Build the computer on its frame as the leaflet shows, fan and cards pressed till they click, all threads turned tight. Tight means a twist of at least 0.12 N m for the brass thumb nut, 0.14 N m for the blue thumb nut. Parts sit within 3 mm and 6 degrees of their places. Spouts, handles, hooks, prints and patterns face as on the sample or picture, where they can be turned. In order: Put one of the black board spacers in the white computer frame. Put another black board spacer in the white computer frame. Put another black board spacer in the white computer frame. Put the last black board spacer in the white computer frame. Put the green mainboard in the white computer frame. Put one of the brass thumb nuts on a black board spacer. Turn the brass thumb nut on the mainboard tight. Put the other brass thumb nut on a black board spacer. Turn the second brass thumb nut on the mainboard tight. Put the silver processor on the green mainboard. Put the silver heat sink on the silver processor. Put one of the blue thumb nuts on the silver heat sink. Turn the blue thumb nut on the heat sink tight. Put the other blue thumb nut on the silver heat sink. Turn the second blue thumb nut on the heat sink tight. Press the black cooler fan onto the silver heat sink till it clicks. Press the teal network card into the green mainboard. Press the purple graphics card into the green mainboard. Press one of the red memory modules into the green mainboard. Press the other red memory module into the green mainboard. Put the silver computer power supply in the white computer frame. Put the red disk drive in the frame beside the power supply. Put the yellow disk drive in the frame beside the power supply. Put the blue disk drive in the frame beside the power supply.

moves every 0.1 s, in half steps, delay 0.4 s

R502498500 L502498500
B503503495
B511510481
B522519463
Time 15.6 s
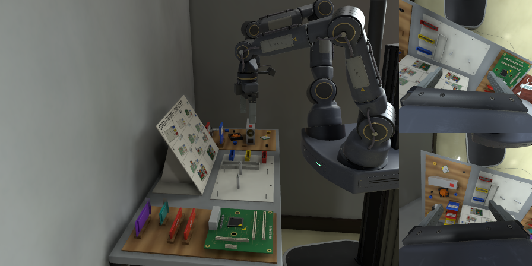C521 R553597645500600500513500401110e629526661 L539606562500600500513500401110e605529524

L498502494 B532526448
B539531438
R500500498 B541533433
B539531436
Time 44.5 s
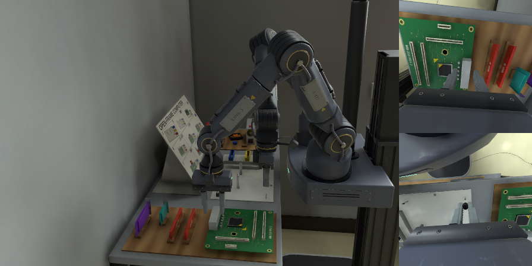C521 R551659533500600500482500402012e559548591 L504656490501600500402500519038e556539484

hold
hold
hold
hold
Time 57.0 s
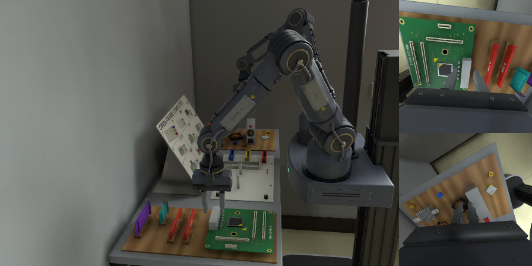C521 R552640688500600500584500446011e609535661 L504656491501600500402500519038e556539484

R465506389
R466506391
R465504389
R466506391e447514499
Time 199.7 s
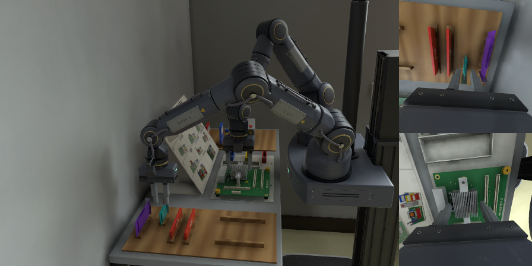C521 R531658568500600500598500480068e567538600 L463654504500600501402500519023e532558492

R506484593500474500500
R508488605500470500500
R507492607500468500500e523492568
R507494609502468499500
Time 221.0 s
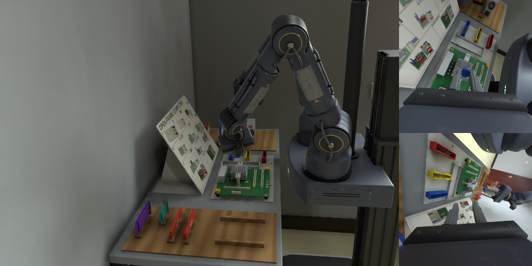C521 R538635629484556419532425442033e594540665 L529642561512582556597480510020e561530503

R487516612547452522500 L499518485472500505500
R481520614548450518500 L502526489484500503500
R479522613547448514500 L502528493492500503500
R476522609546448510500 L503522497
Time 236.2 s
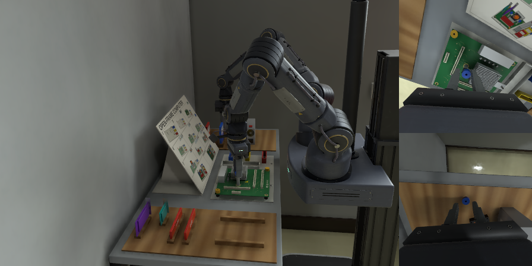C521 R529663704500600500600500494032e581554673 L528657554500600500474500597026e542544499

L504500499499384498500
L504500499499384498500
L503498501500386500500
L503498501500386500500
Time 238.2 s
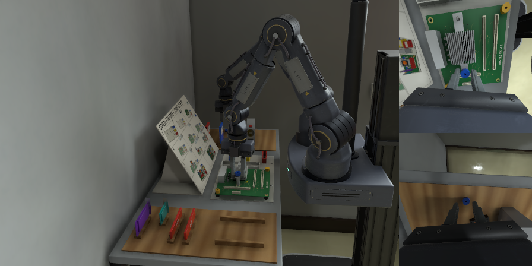C521 R529663704500600500600500494032e581554673 L529657554501600501596500471026e561531531

hold
hold
L501500497500508500500
L503500497500532500494
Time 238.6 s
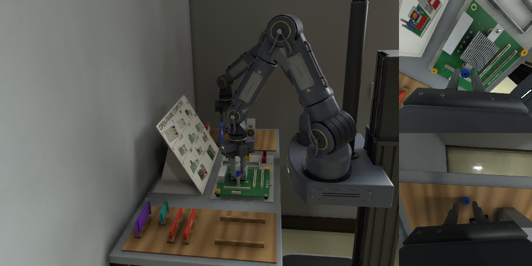C521 R529663704500600500600500494032e581554673 L529657554500600500592500539026e565531539

L504500499500558500500e482498470
L504500499502586499494
L504500499502604499500
L504500499502616499500
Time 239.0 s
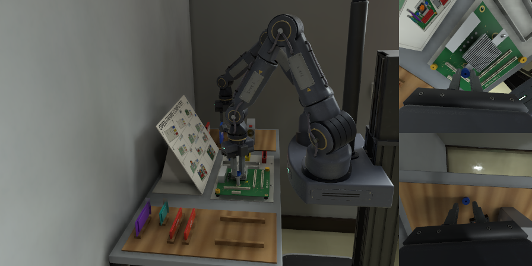C521 R529663704500600500600500494032e581554673 L529657554500600500590500544021e566531540

L504500499502618499500
L504500499502618499500
L504500499502618499500
L506500498502618499500
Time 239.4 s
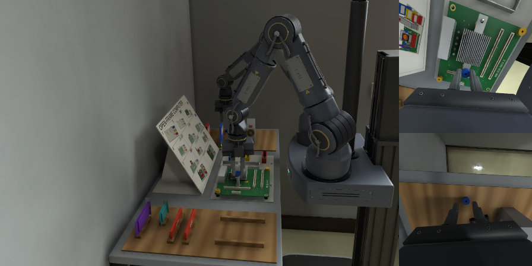C521 R529663704500600500600500494032e581554673 L528657554500600500600500491019e562531533

L506500498502618499500
L506500498500616500500
L505500496500618500500
L505500496502616499500
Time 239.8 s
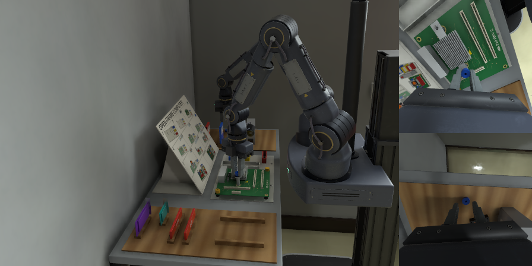C521 R529663704500600500600500494032e581554673 L528657554500600500560500420019e557532525

L505500496500618500500
L505500496500618500500
L505500496500618500500
L505500496500620500500
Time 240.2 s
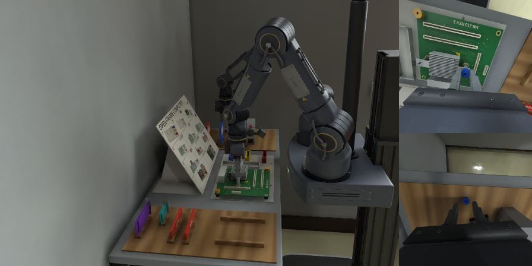C521 R529663704500600500600500494032e581554673 L528658554500600500482500402019e553533518

L504500494500618500500
L504500494500618500500
L504500494500616500500
L503500495500616500500
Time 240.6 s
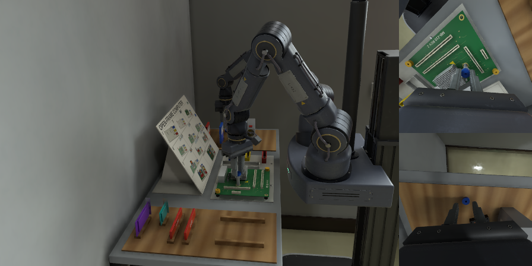C521 R529663704500600500600500494032e581554673 L528658554500600501415500448019e550536512

L503500495500616500500
L503500495500616500500
L503500495500616500500
L503500495501616502500
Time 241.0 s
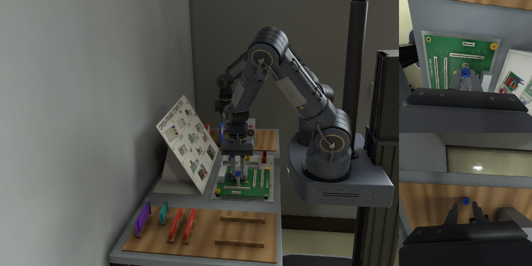C521 R529663704500600500600500494032e581554673 L529658554500600501404500528019e546539506

L503500495501614502500e482526470
L501500496500600500500
L501500497500578500510
L501500497500546500507
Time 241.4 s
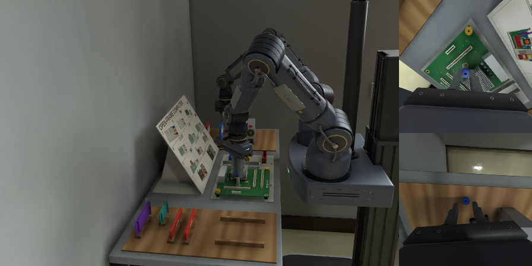C521 R529663704500600500600500494032e581554673 L529658554501600500456500590019e543543500

hold
hold
hold
hold
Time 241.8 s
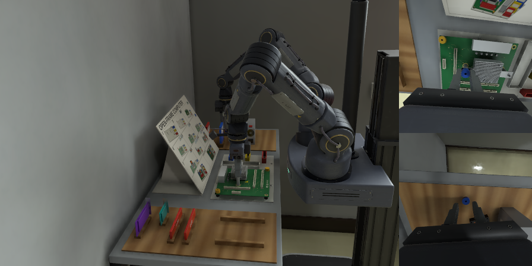C521 R529663704500600500600500494032e581554673 L529658554500600500524500597019e540548496

hold
hold
L501498497500470500500
L501498497500440500500
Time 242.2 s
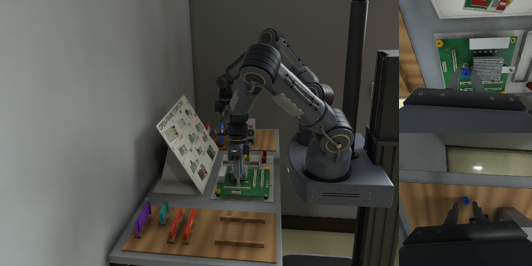C521 R529663704500600500600500494032e581554673 L529658554500600500531500595026e539548495

L502498499500412500500
L502500499500394500500
L499500498500386500500
L499498498500384500500
L501498497500382500500
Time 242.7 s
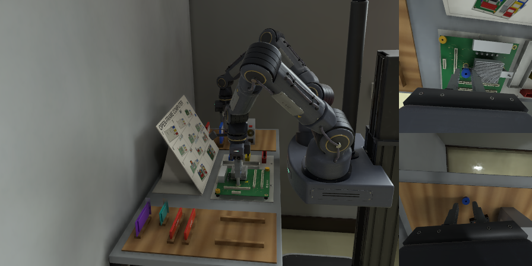C521 R529663704500600500600500494032e581554673 L529658554500600500512500599026e540547496

L501498497500382500500
L501498497500384500500
L501498497500386500500
L502500499499384498500
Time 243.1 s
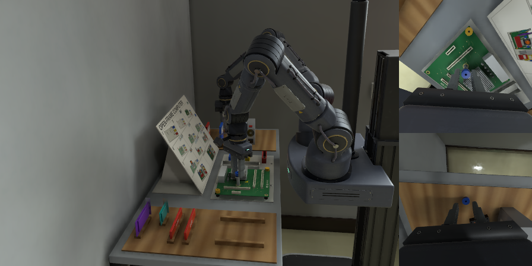C521 R529663704500600500600500494032e581554673 L528658554500600500439500579026e543543501

L501500497499384498500
L501498497500384500500
L503498497500384500500
L502498499500386500500e513490525
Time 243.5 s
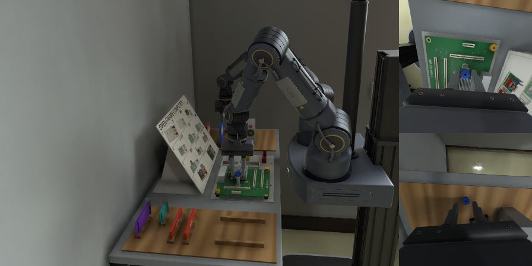C521 R529663704500600500600500494032e581554673 L528658554500600501400500507026e547538507

L501500497499384498500
L501500497499384498500
L501498497500384500500
L502498499498384501500
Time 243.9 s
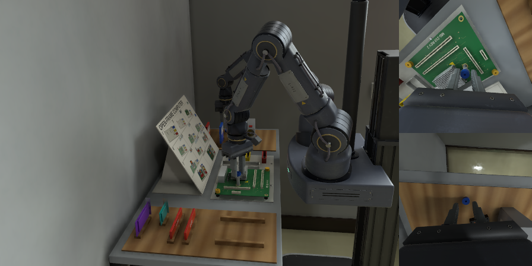C521 R529663704500600500600500494032e581554673 L529658554500600501428501431026e551535513

L504498499500386500500
L502500499500384500500
L501500497500384500500
L501500497499386498500
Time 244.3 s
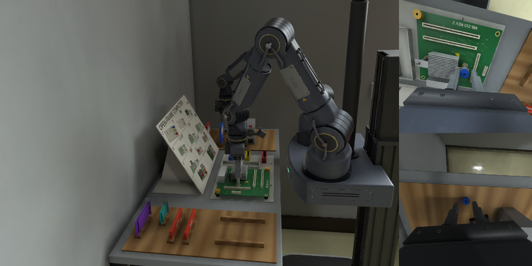C521 R529663704500600500600500494032e581554673 L528658554500600501503501400026e554533519

L501498497500384500500
L502498499500384500500
L502498499500386500500
L501498497500402500500e517502530
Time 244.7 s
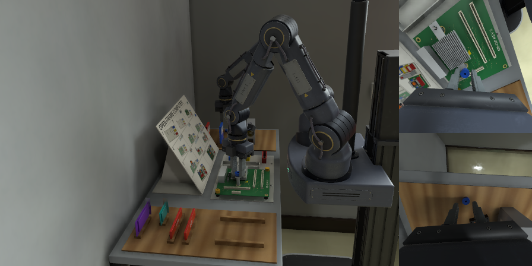C521 R529663704500600500600500494032e581554673 L529658554500600500575500434026e558531527

L501500497500424500494
L501500497500456500500
hold
hold
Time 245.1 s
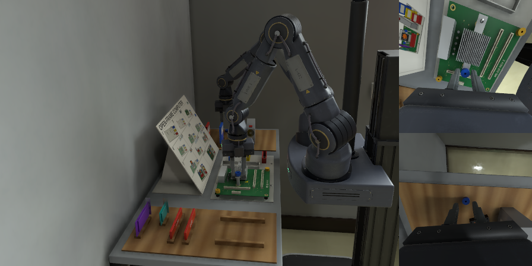C521 R529663704500600500600500494032e581554673 L529657554500600501599500511026e563531535

L501500497500508500494
L501500497500532500494
L501500497500558500500
L501500497500586500494
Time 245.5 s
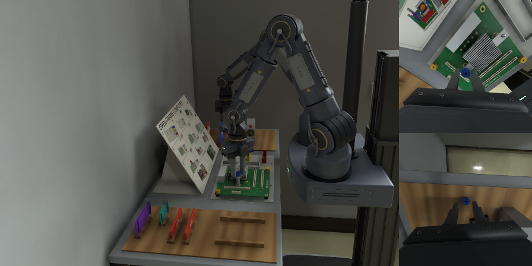C521 R529663704500600500600500494032e581554673 L528657554500600501589499546024e565531539

L501500497500606500500
L501500497501616502500
L504500499502614499500
L504500499502614499500
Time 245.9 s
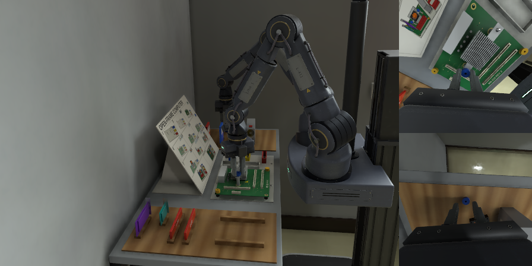C521 R529663704500600500600500494032e581554673 L529657554500600500596499526020e564531537

L504500499502614499500
L505500496500616500500e475510456
L505500496500616500500
L505500496502616499500
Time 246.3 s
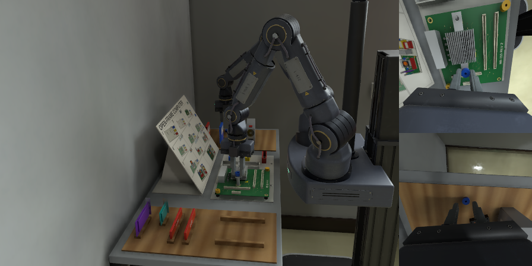C521 R529663704500600500600500494032e581554673 L528658554500600500586500450019e560531529

L505500496502616499500
L505500496500614500500
L506500494500614500500
L506500494500616500500
